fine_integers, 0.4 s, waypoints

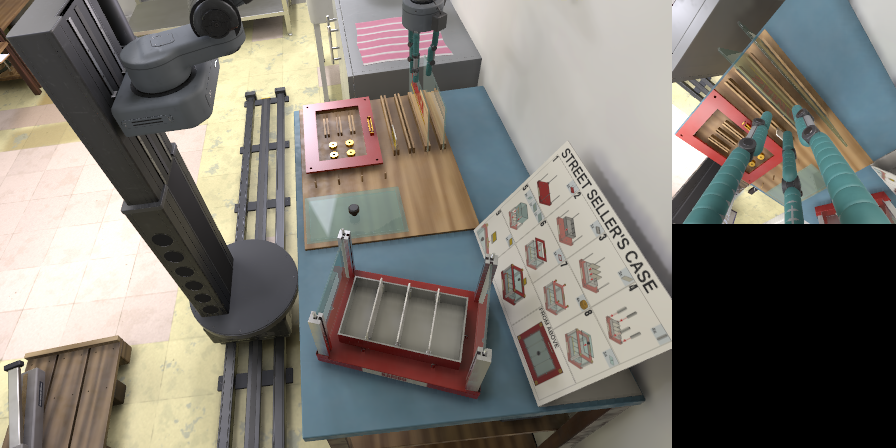R 690 140 186, -1 0 -100, 100 -1 -1, 38. Base. Camera 439 -927 875, -3 63 -77, 99 -8 -10
68992,13950,18638,-22254,-22111,55,3812,0,0,0

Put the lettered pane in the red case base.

69088,14040,14175,-22255,-22102,62,3812,0,-29,0
